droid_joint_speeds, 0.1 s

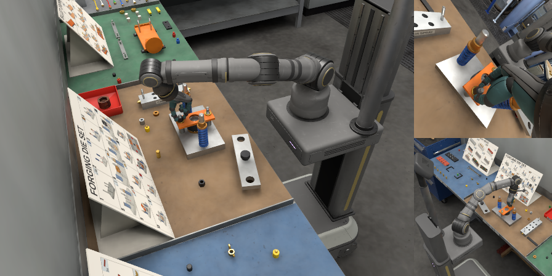R joints -25 63 -65 49 39 114 147, 523 -30 89, 16 3 -99, -97 -19 -17, 9, tips 10 24 104, 13 53 105, 6 38 52. Torso joints 520. Base. Camera 692 847 825, -20 -70 -69, -94 33 -5

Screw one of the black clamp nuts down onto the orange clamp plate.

[0.12, -0.21, 0.16, -0.23, -0.28, 0.20, -0.09, 0.80, 0.002, -0.034, 0.000, 0.000, 0.062, 0.000, 0.000, -0.010, 0.040, -0.003, 0.000, 0.000, 0.00]
